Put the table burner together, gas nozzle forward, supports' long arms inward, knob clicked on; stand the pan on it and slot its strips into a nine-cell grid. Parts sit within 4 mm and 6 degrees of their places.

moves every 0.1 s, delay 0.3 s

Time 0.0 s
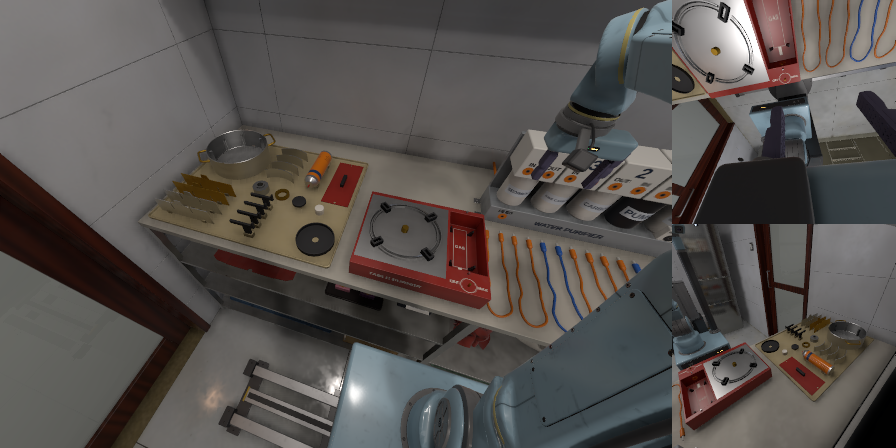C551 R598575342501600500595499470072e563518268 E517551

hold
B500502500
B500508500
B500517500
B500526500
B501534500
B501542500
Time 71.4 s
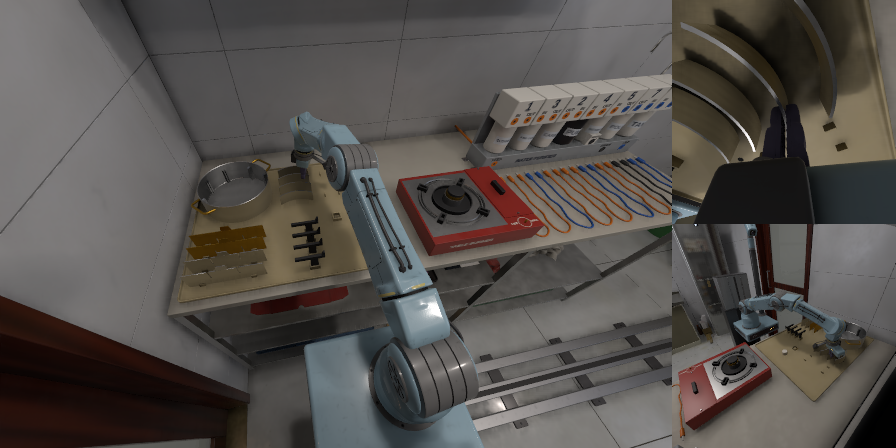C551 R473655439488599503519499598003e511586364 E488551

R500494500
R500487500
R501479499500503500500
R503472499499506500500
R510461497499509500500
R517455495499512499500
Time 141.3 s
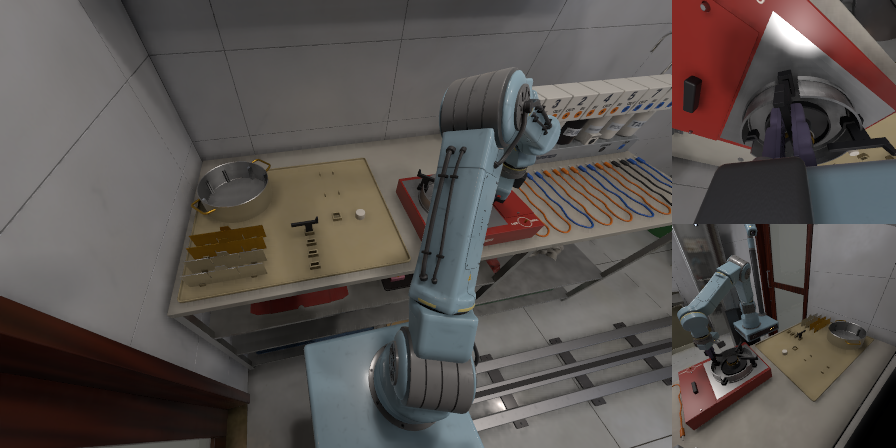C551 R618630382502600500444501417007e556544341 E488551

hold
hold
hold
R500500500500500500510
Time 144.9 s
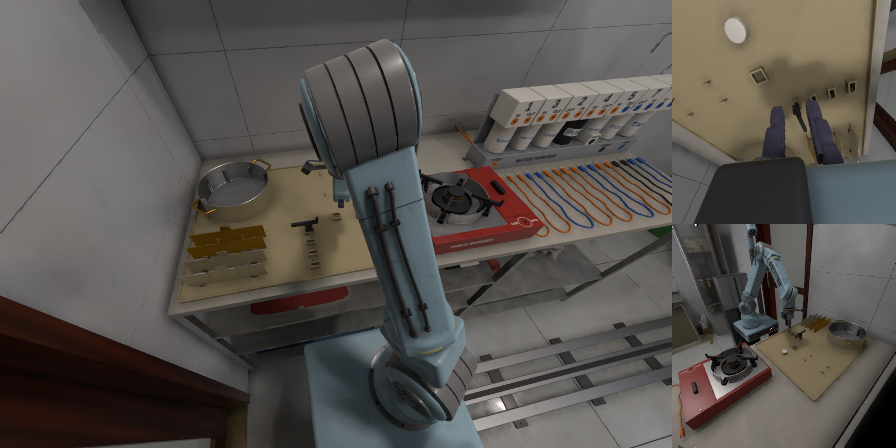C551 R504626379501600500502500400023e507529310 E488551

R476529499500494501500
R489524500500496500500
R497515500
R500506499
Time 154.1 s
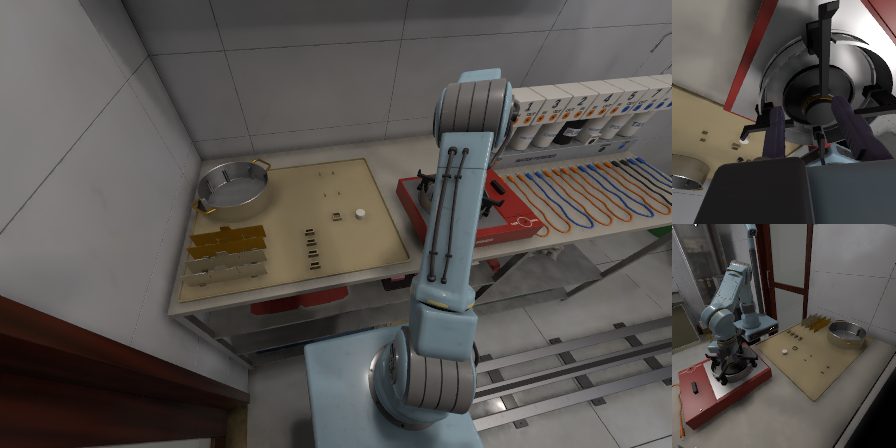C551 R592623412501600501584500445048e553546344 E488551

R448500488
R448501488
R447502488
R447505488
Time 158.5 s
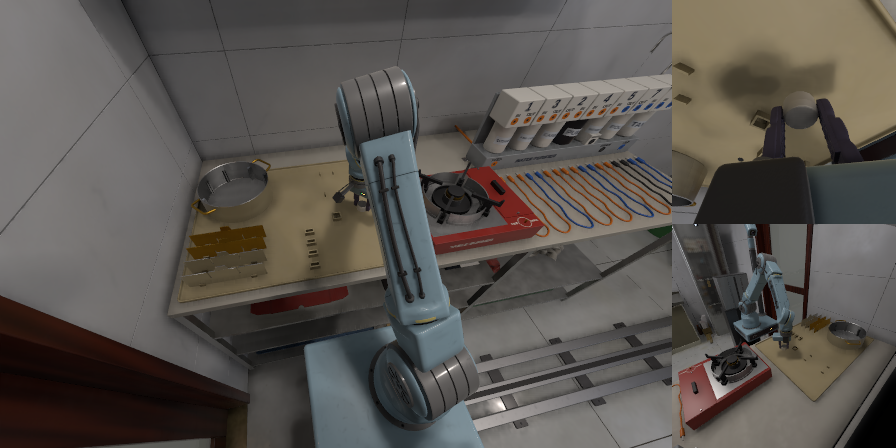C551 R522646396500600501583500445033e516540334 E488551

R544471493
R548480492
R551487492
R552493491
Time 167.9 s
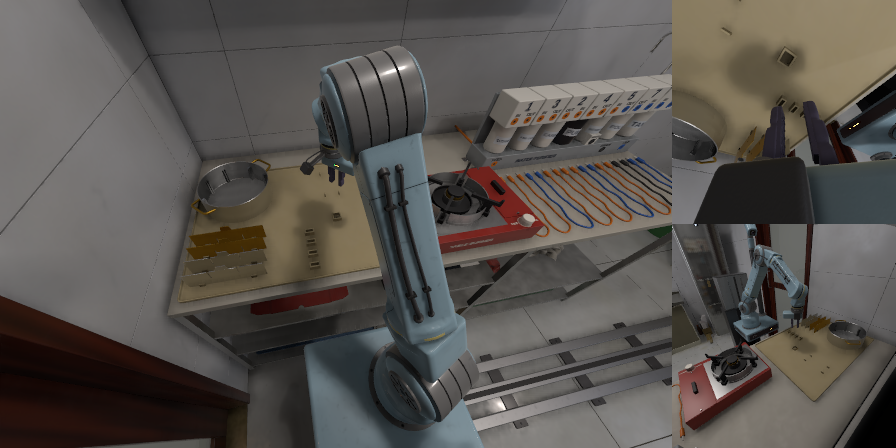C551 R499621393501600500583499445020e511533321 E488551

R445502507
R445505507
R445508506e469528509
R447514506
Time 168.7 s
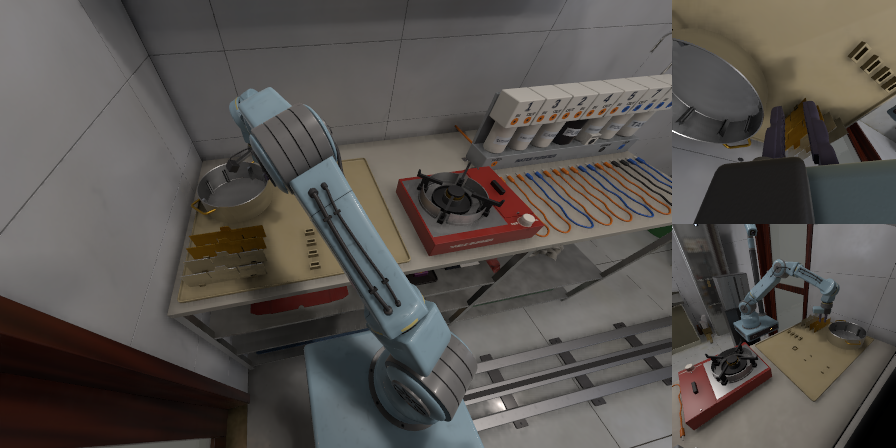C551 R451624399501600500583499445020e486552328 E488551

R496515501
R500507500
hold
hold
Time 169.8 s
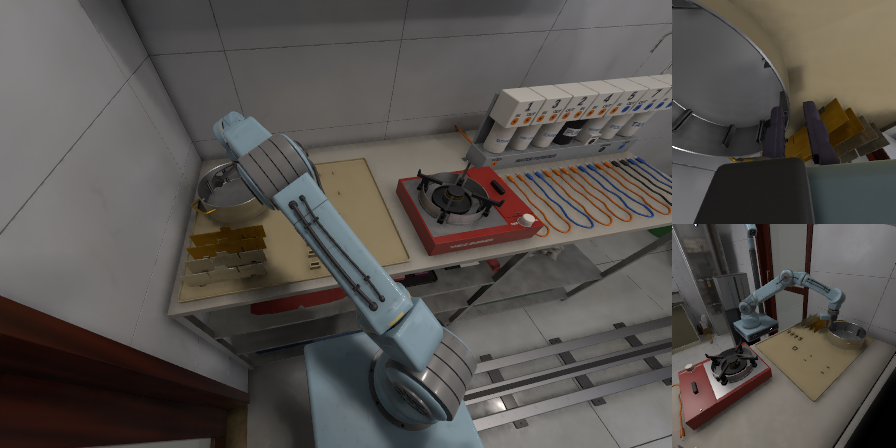C551 R438637401500600500583500445020e479564332 E488551

R501523501
R500519500
R500518499
R502516499
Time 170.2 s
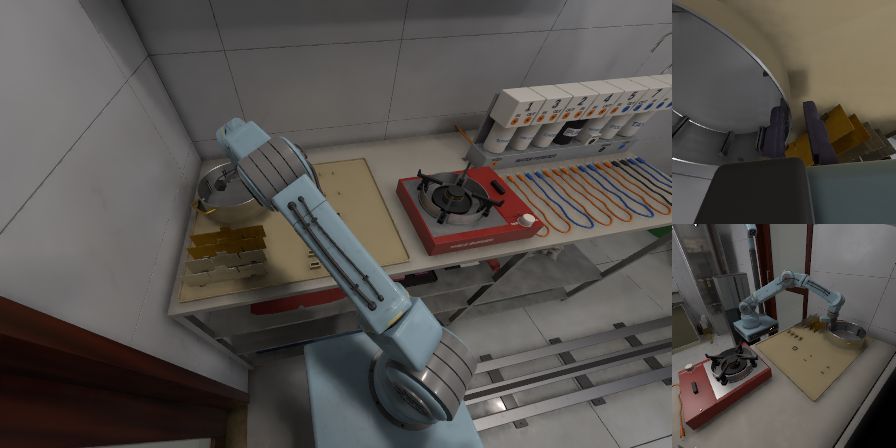C551 R439643401500600501583500444020e478565333 E488551

R502510499
R501506500
hold
hold
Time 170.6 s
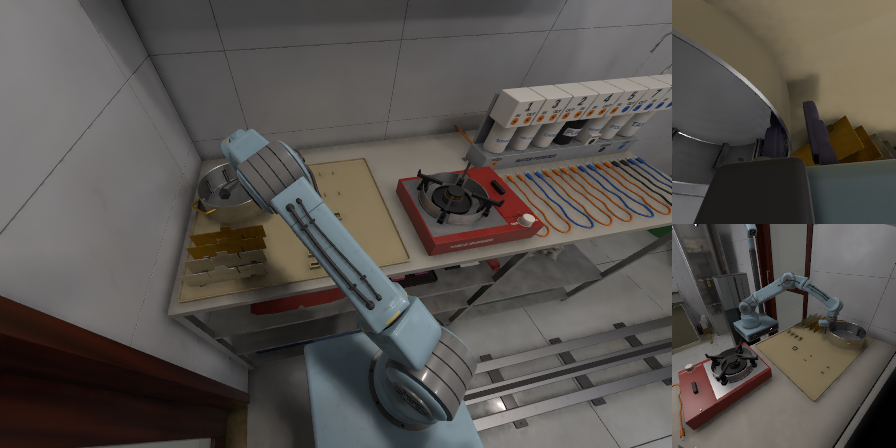C551 R439650401500600501583500444020e477568334 E488551

R500500499500500500480
hold
hold
hold
hold
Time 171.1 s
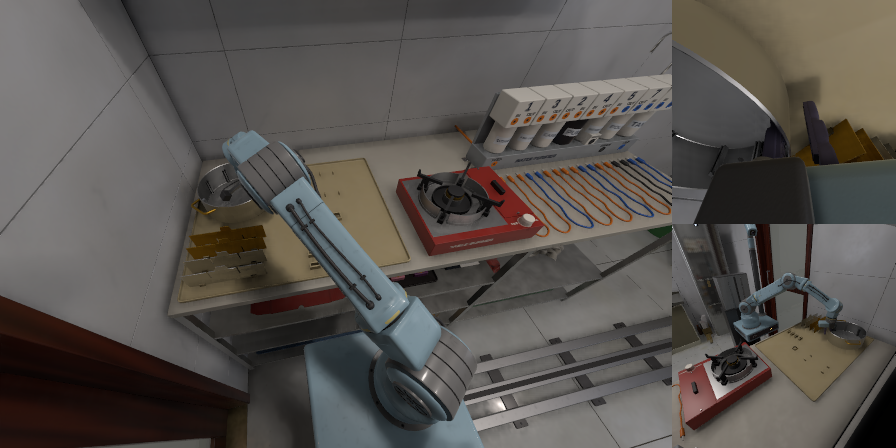C551 R439651401500600501583500444020e477568334 E488551

hold
hold
hold
R500494501
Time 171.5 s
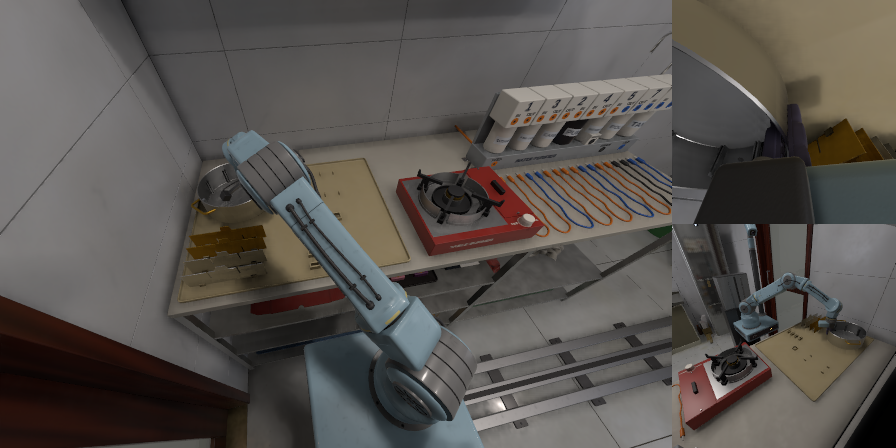C551 R439651401500600501583500444003e477568334 E488551

R500487500
R500476500501501501500
R500466501502502502500
R504452501502504503500
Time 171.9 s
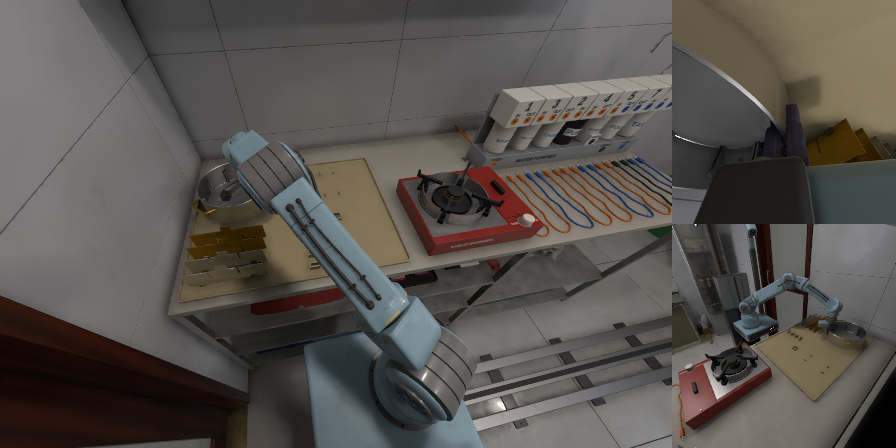C551 R439650400501600501583500444003e477568334 E488551

R509445499502506503500
R517444498502507503500
R523448496502506503500
R532454495502506502500
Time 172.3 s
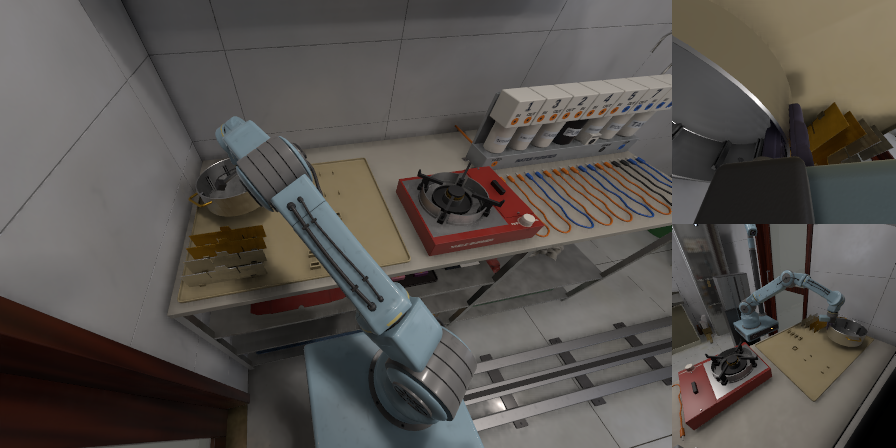C551 R441638400503600499581497441006e479564332 E488551

R538460493502506502500
R545470492502507502500
R550477491502507502500
R552485490502506502500
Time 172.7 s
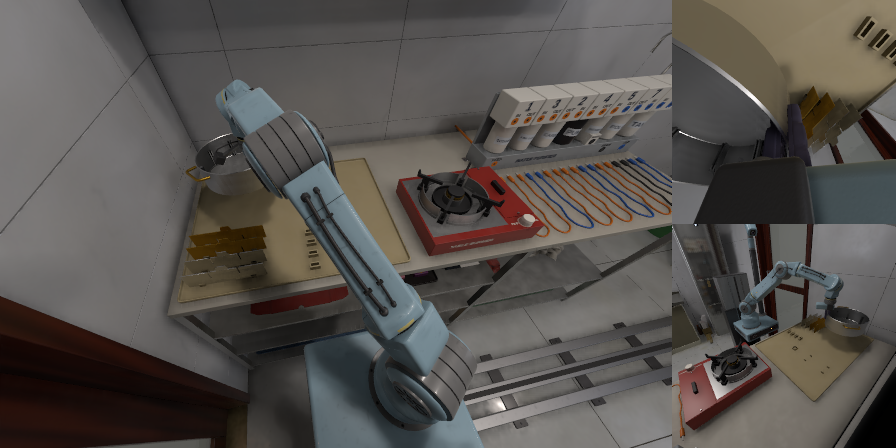C551 R450616398502600500575498434004e486551326 E488551

R552491490501506502500
R554495490501507502500
R554497490502507502500
R553497490503506502500
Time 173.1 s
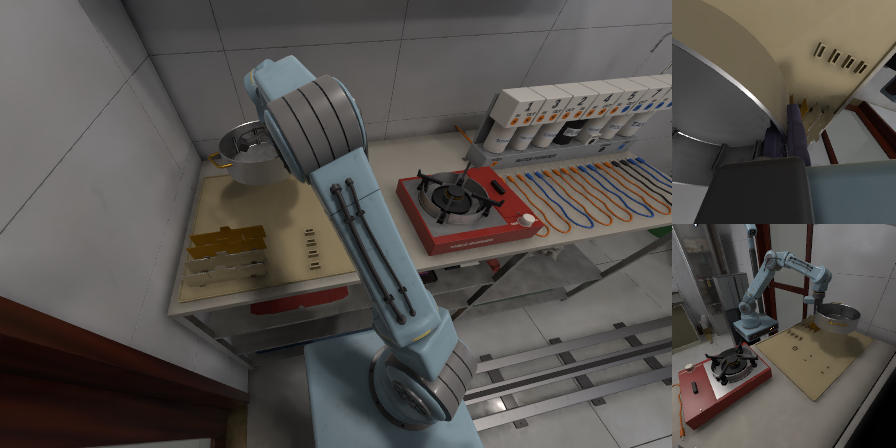C551 R471607394502600499568498427004e498538319 E488551

R553497490503506502500
R554497491502507502500
R552497491502507501500
R553497490503506501500
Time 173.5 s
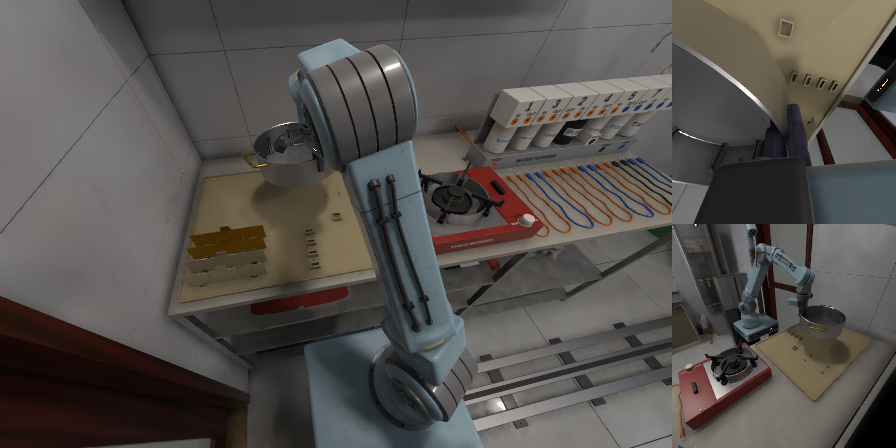C551 R495607389502600499560498420004e509530313 E488551

R553497490503506502500
R553497490502506502500e518493491
R553497490502507501500e517494492
R552497490503507501500
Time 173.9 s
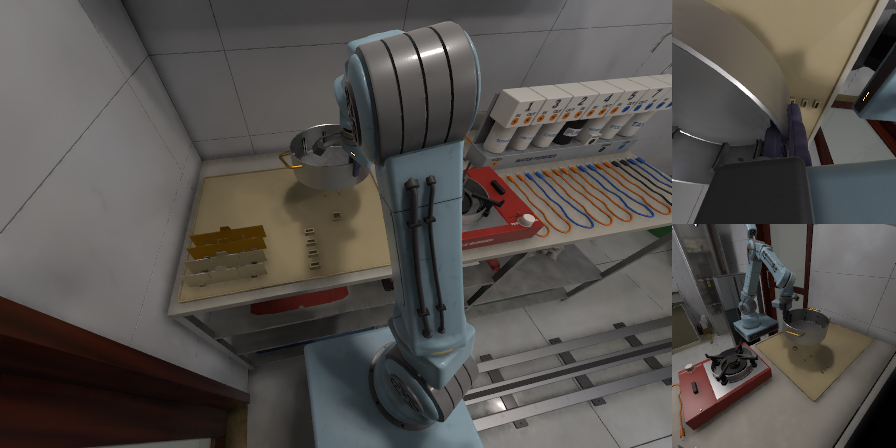C551 R518606384502600498552498415004e519525309 E488551

R553497491503506501500
R553497491503506501500
R553497490503507501500
R553497490503507501500
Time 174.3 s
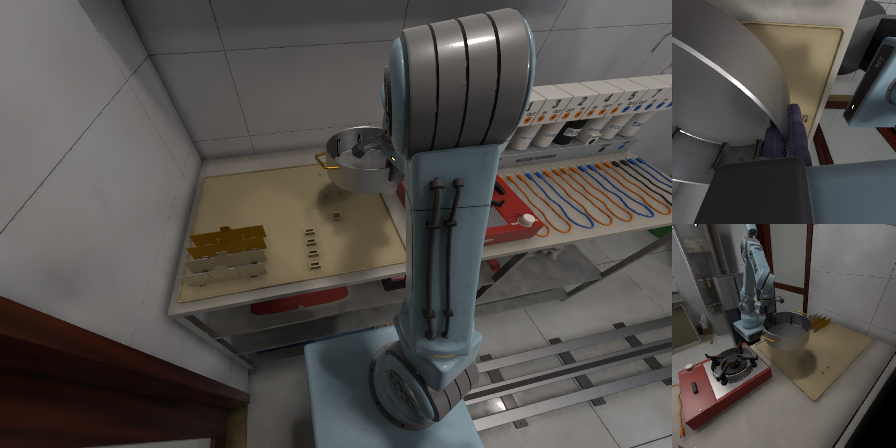C551 R542606379502600498544497410005e527522306 E488551

R553497490503506501500
R553498491503506501500
R553498490503507501500
R553499491503507500500
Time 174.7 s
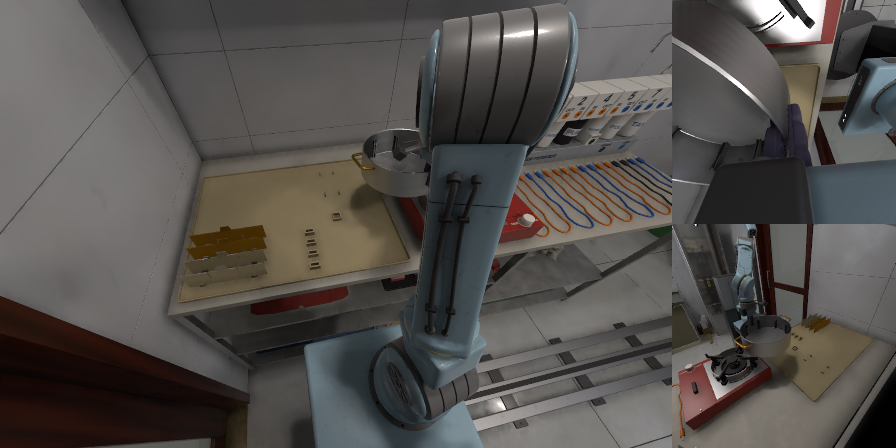C551 R565606375502600498535497406005e534522307 E488551

R552500491503506500500
R543502492503505500500
R532504494503504500500
R517504497
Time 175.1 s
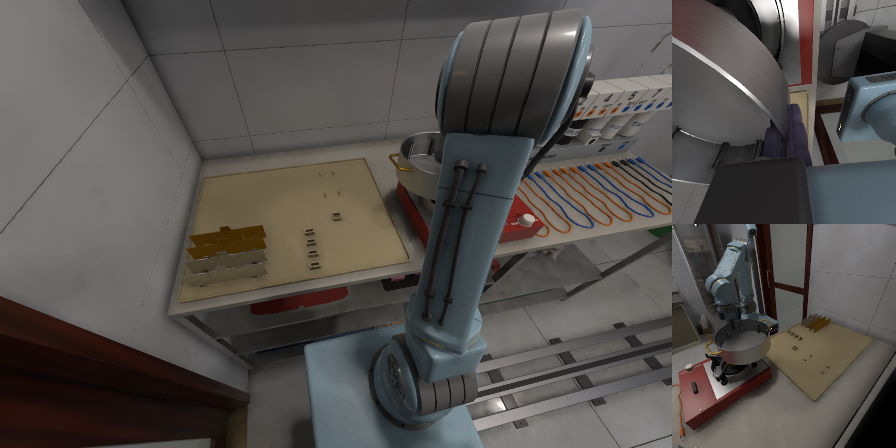C551 R589607370501600497526497403005e541524312 E488551

R506503500
R500501501503500501500
hold
R499497500504500501500
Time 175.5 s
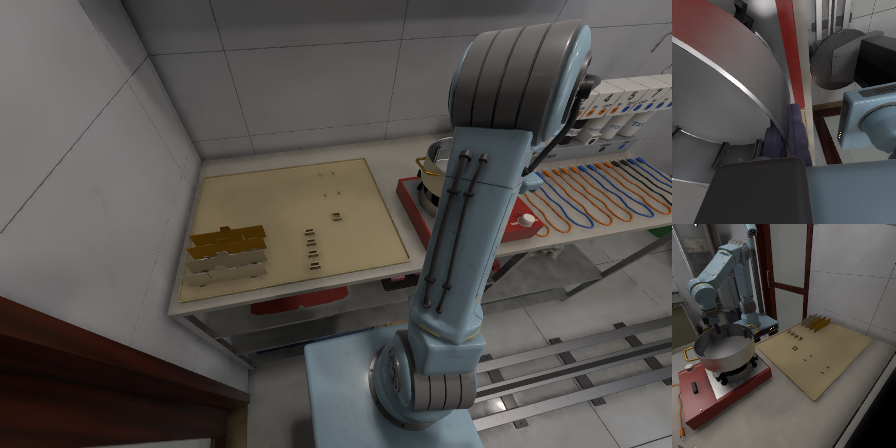C551 R603609367502600497520497402005e546526317 E488551

R499496500505500501500
R500497500505500501500
hold
hold
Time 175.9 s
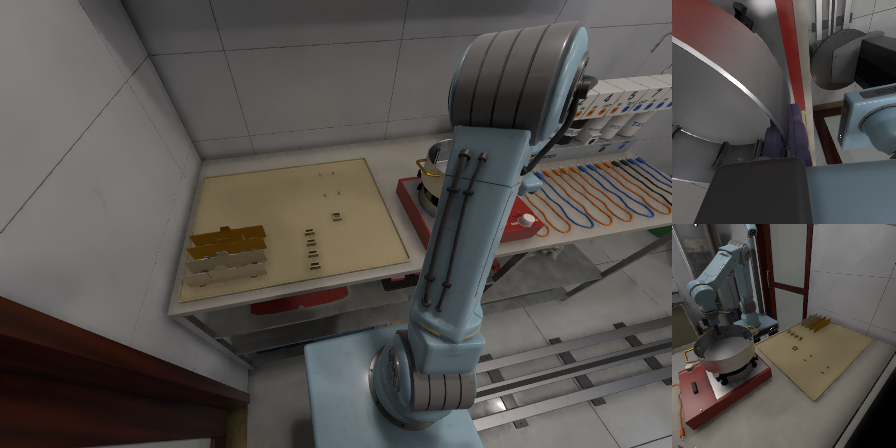C551 R603610367501600497520497402005e546526318 E488551

R499497501
R499497501504500501500
hold
hold
R500501501505500501500
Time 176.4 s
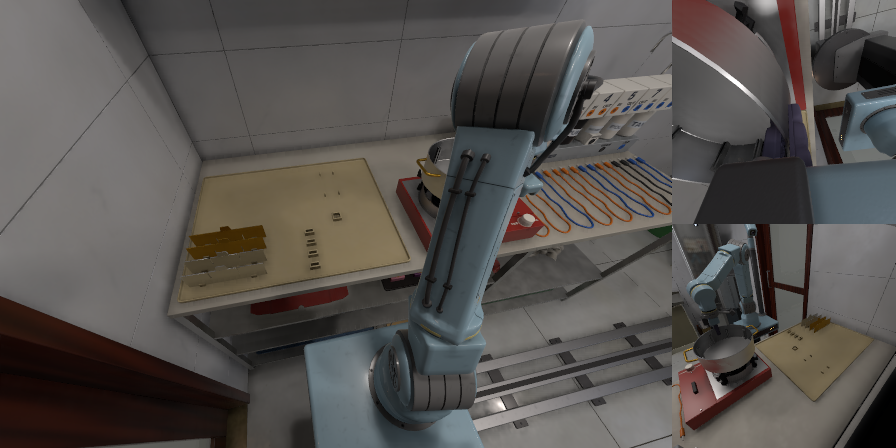C551 R603610367501600499520499402005e547526317 E488551

R500504501506500501500
R501505501506500501500
R500505501506500501500
R500505501
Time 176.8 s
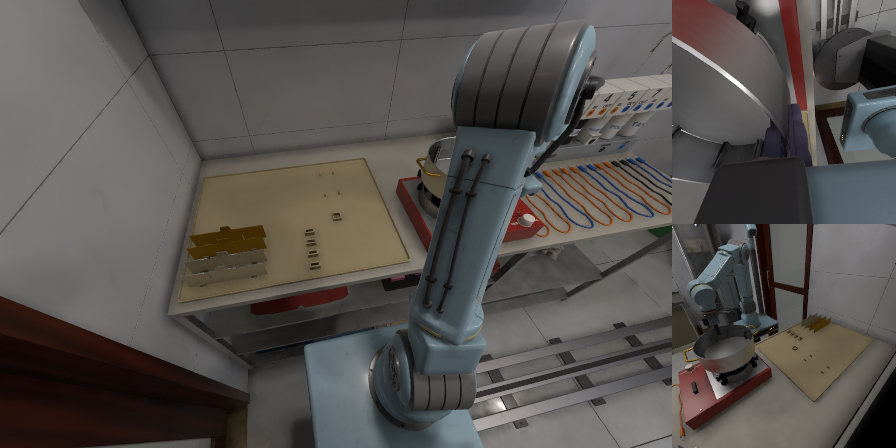C551 R603611367501600501520501402005e547526317 E488551

R500503500504500501500
R500504501
R500505500
R499506500
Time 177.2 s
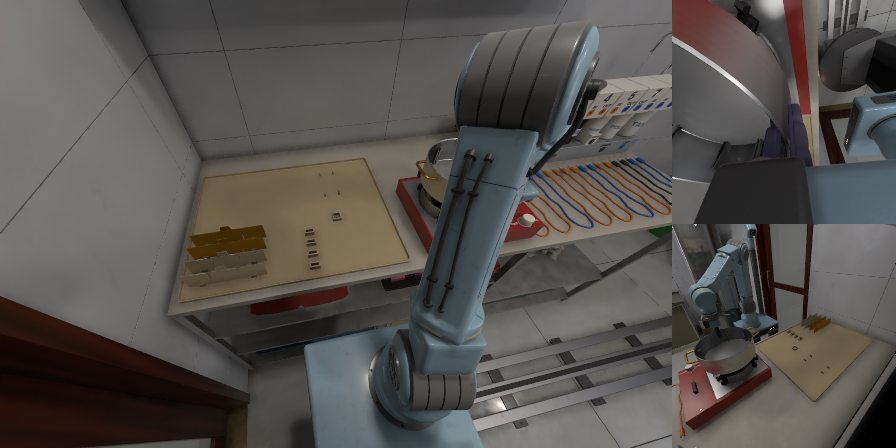C551 R603615367500600504520504402005e548526317 E488551

R499505500
hold
hold
hold
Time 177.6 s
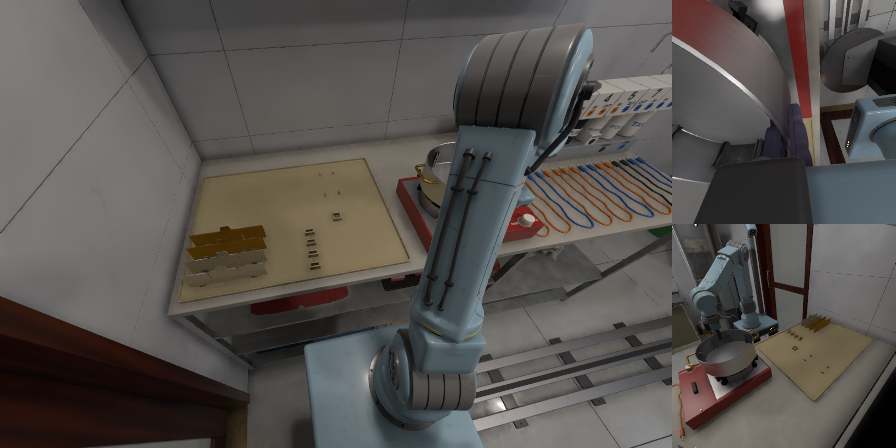C551 R603618367500600505520505402005e548527319 E488551

hold
R500500501500500500510
R500500501500500500509
hold
hold
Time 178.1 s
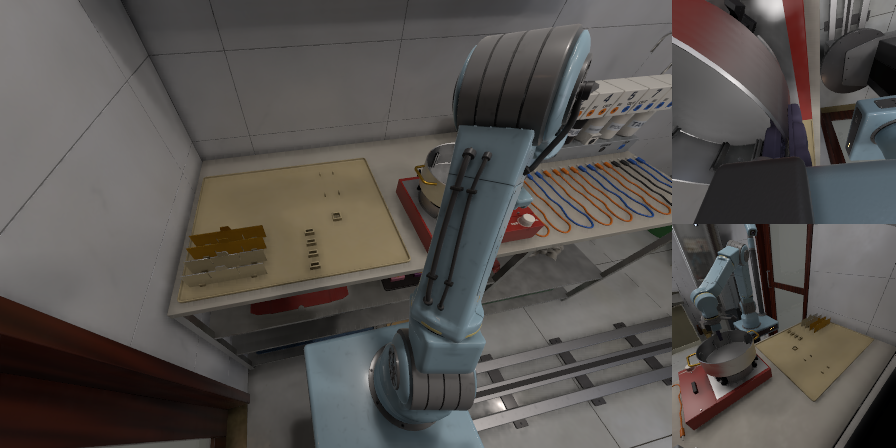C551 R603619367500600505520505402004e548527319 E488551

hold
R499499502
R499495504
R499488504
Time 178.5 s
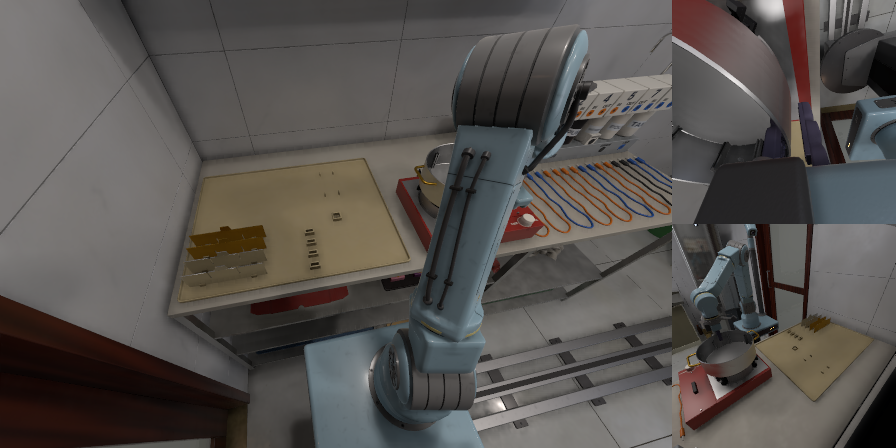C551 R603619367500600505520505402015e548527320 E488551

R499481501
R500476499
R499474500500500500503
R490481498500500500503
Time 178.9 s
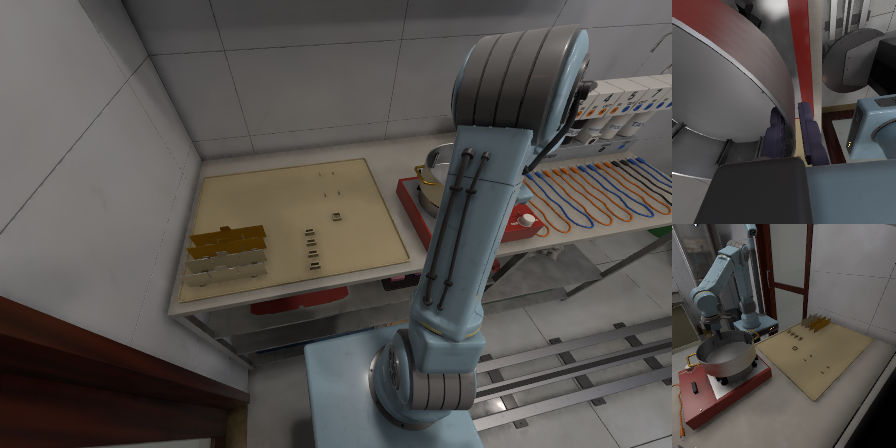C551 R603616369500600505520505402015e548527319 E488551

R479488496
R465493492
R455496491499500501500
R449498490
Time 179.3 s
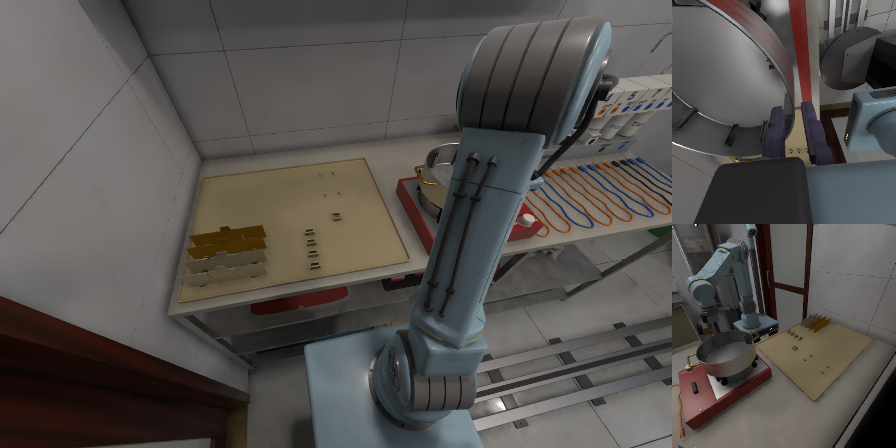C551 R601607368501600505520505402018e546524313 E488551

R448499490499500500500
R448499489
R448499489
R449500489499500500500
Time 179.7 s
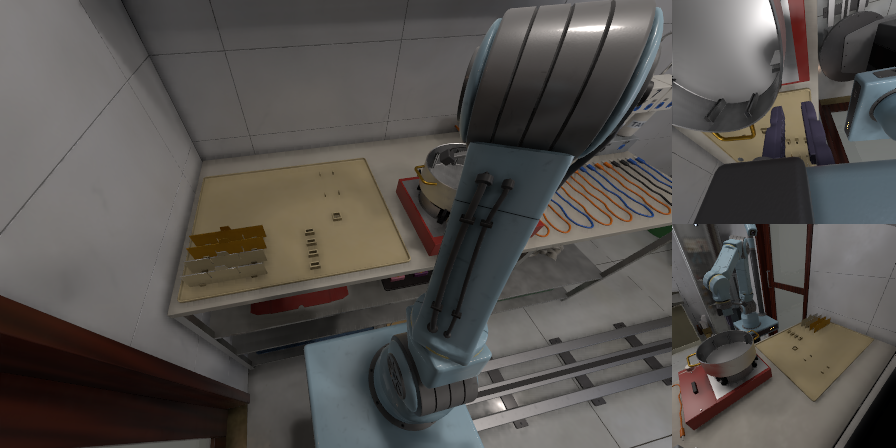C551 R583604365500600505520505402018e541520301 E488551

R449500489
R449500490
R449500490
R449500490499500500500
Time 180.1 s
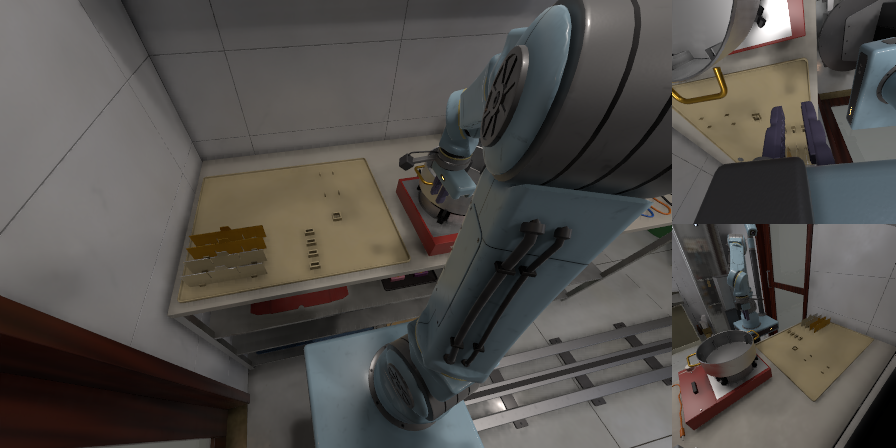C551 R560604361501600504520504402018e540517288 E488551

R448500489
R449500490
R449500490
R449500490
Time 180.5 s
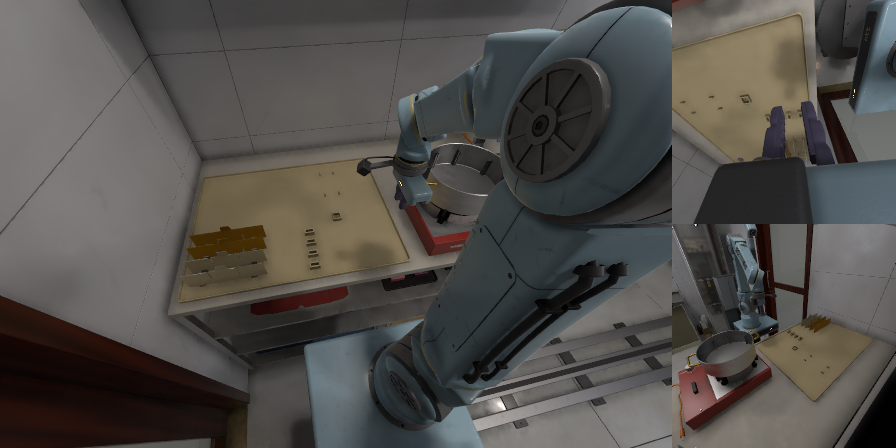C551 R537604356501600504520503402018e540516282 E488551

R449500490499500500500
R448500490
R448500490
R449500489
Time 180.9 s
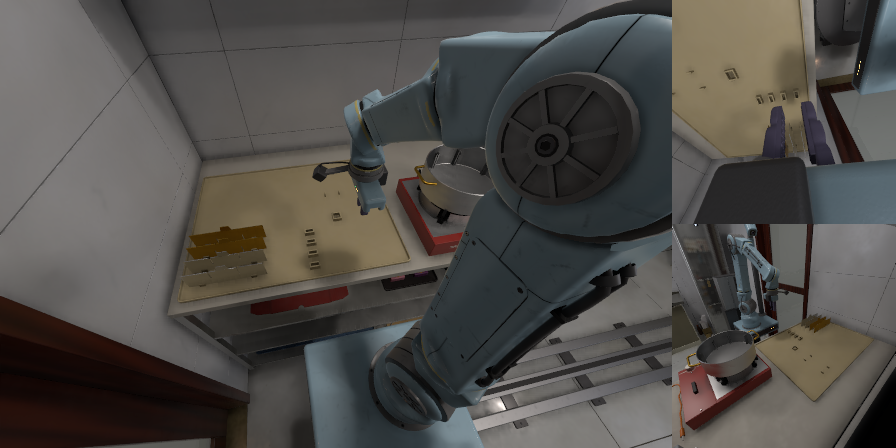C551 R515604352501600504520503402018e538516281 E488551

R448500489
R448500490
R449500490499500500500e472506506
R449500490
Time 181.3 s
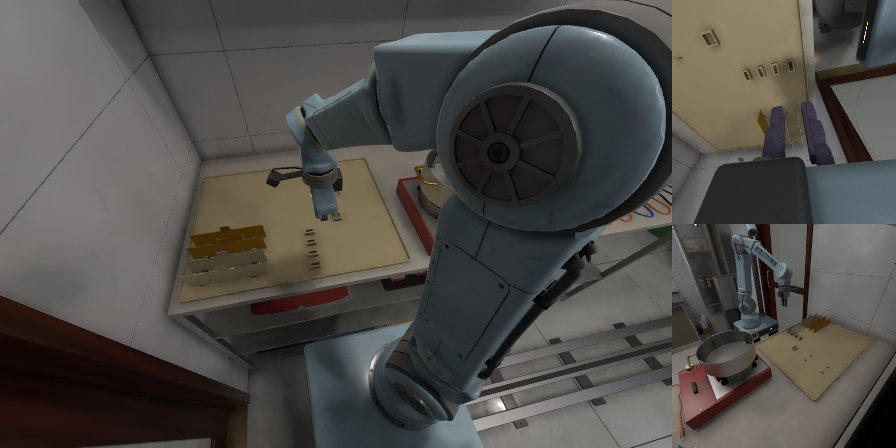C551 R492604348501600503519503402018e531517284 E488551

R448501490
R449503491
R449507490
R450513490
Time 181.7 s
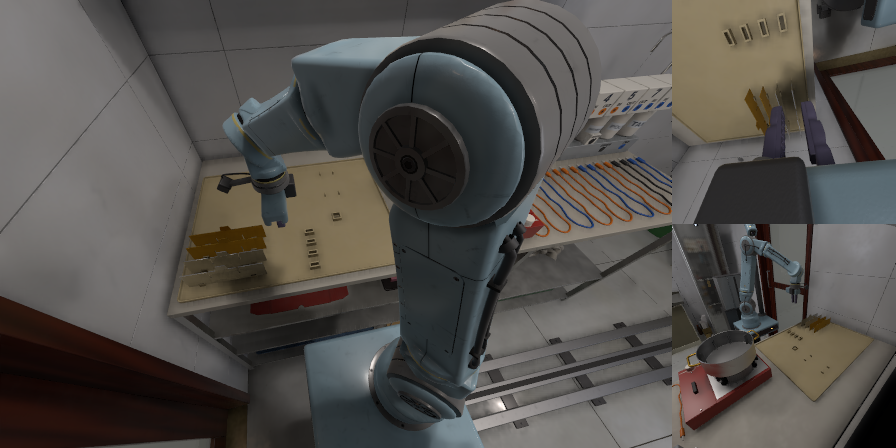C551 R469604343501600502519502402018e519519287 E488551

R453519491
R457527492
R463534493
R471542495499500500500
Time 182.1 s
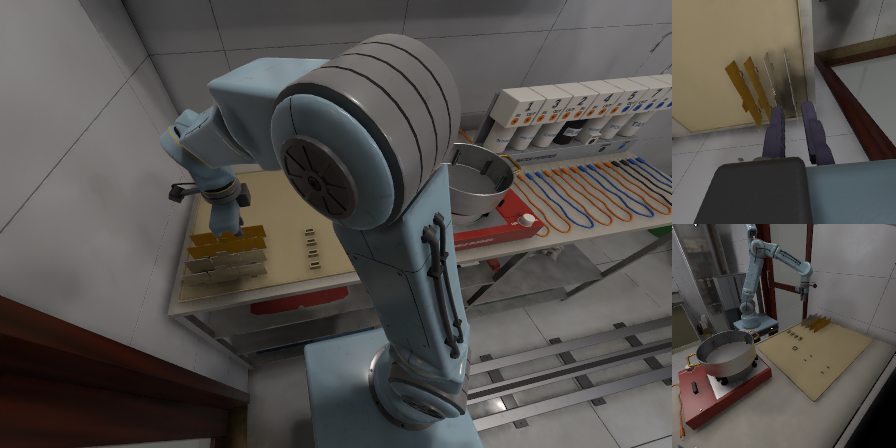C551 R447607339501600502519502402018e505524291 E488551

R480546497
R489542498
R496533499
R500521500
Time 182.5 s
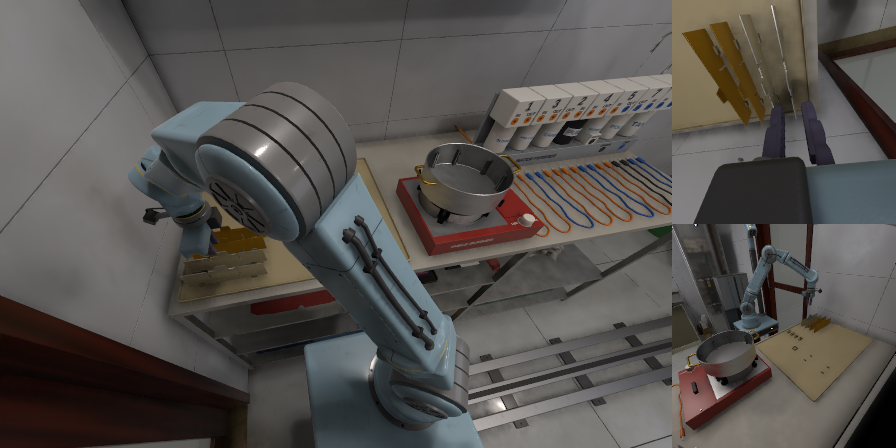C551 R430622336501600501519501402018e489532294 E488551

R500511501
R501504500
hold
hold
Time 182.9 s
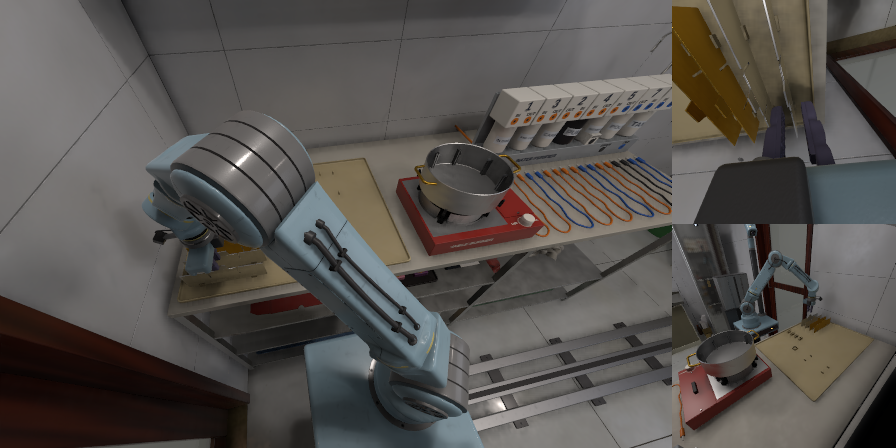C551 R427636336501600501519501402018e482538297 E488551

R500499500
hold
hold
hold
hold
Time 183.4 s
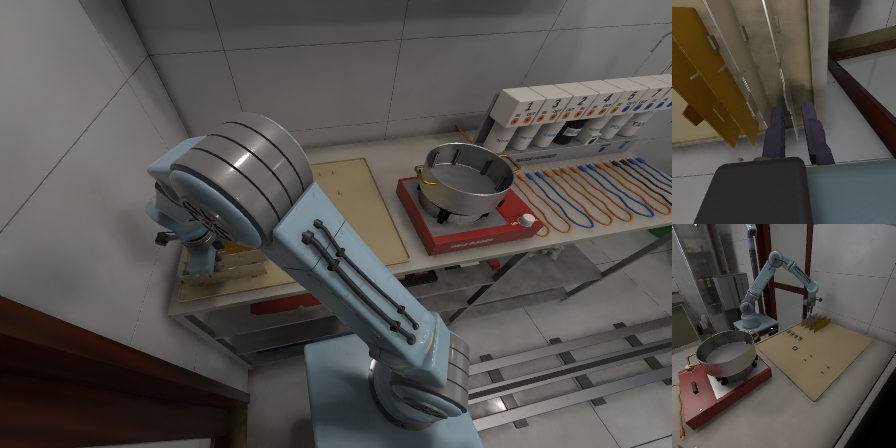C551 R427637336501600501519501402018e482538297 E488551

R498507501500500501500
R497514501
R498517500
R500515500
R500514499
R500511498
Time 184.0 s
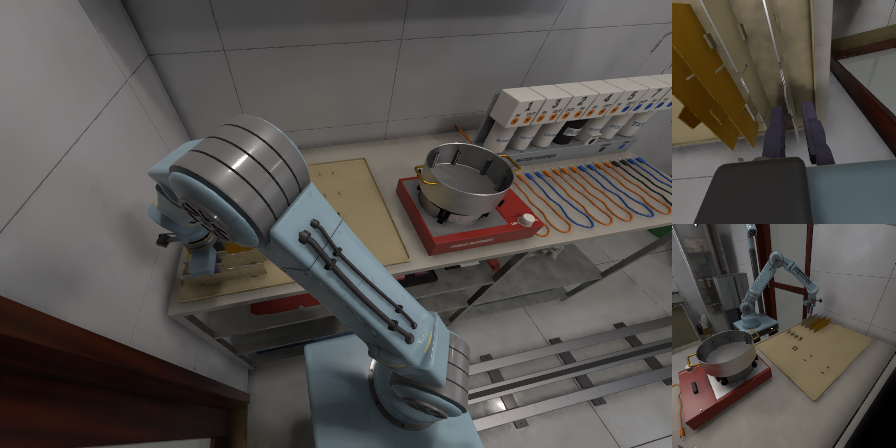C551 R427640336500600501519501402018e480540298 E488551

R500508498
R501505499
hold
hold
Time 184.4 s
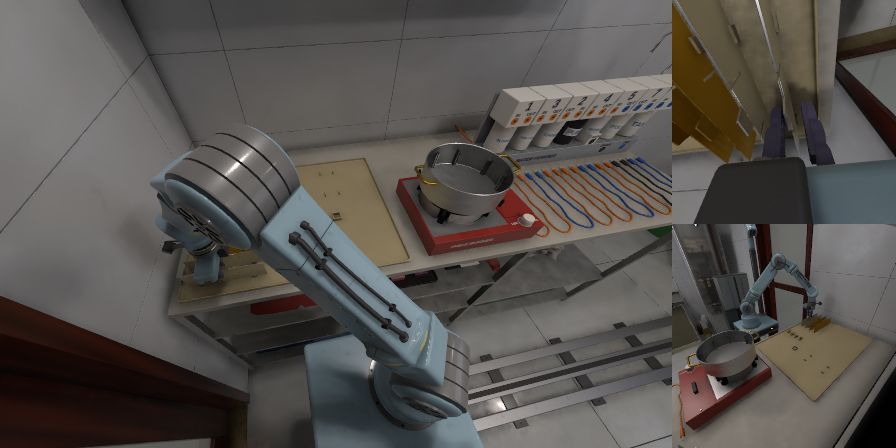C551 R427646335500600501519501402018e478542299 E488551

R500500500500500500482
hold
hold
hold
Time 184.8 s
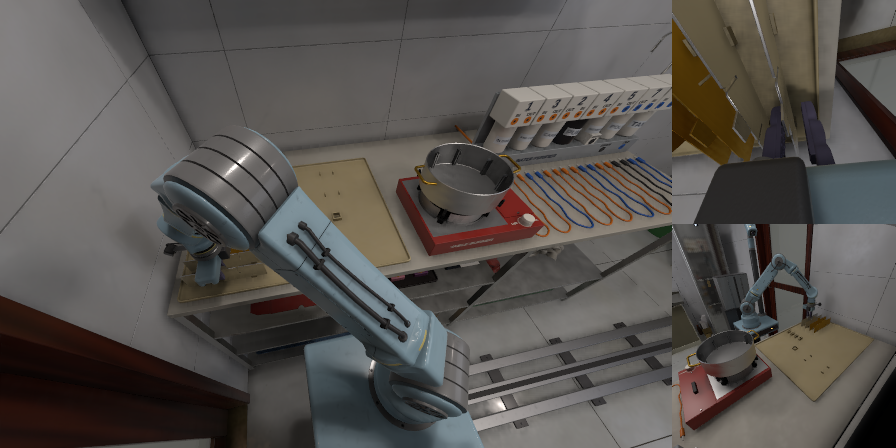C551 R427648335500600501519501402018e477542299 E488551

hold
hold
hold
hold
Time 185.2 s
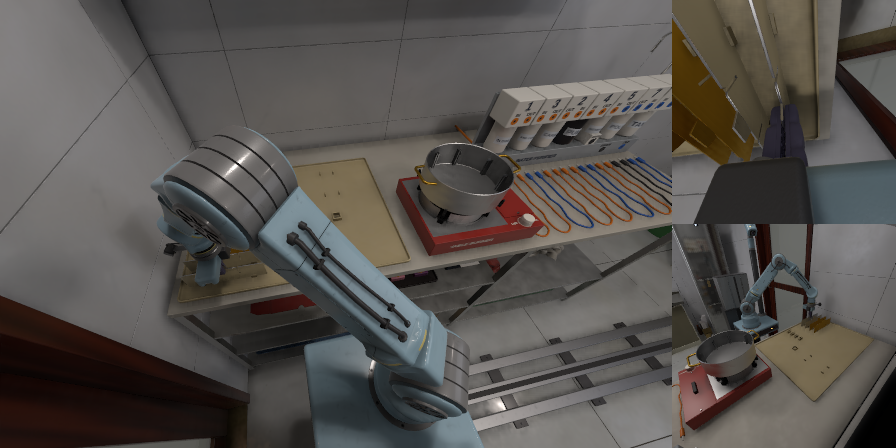C551 R427648335500600501519501402002e477542299 E488551

R500491500
R500482500
R500474500
R500468500
R503458501
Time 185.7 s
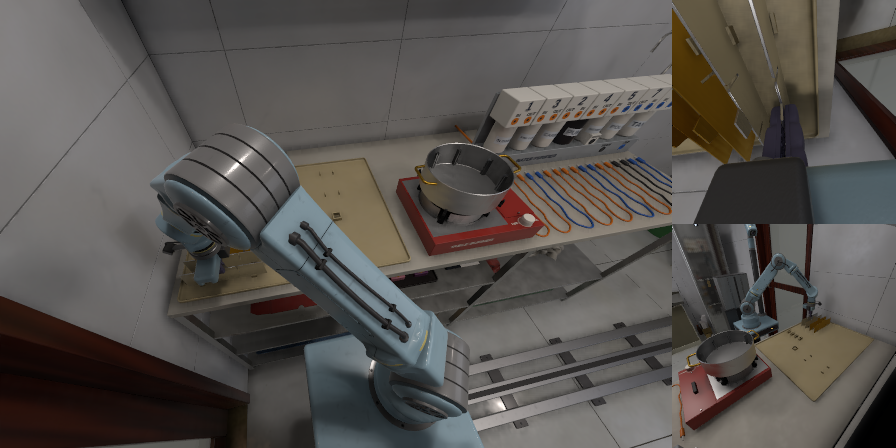C551 R427645335500600501519501402002e478542298 E488551

R506450502
R509447503
R513447503
R518450506
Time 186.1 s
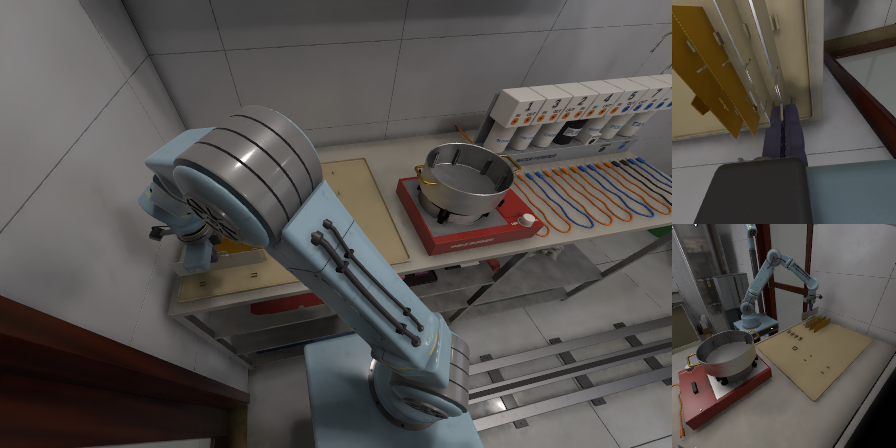C551 R428629335500600501519501402002e484536296 E488551

R523453508
R530458510
R537463511
R542471513499499500500
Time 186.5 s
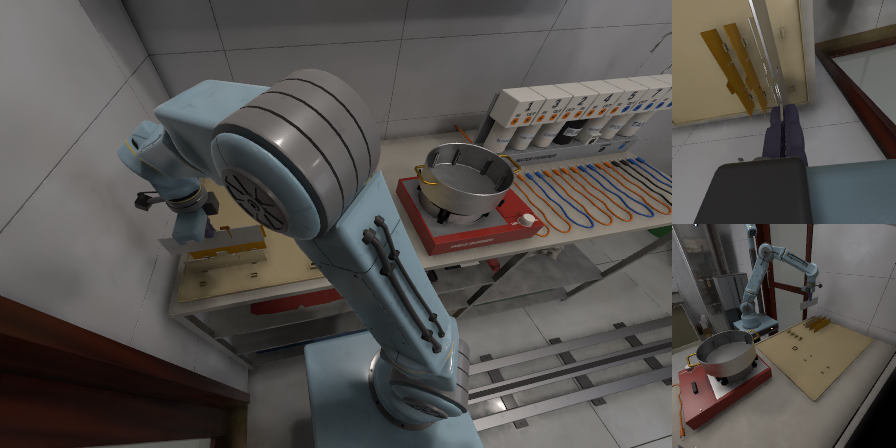C551 R434607337500600501519501402002e495528292 E488551

R546479515
R550488517
R551494516
R551497516
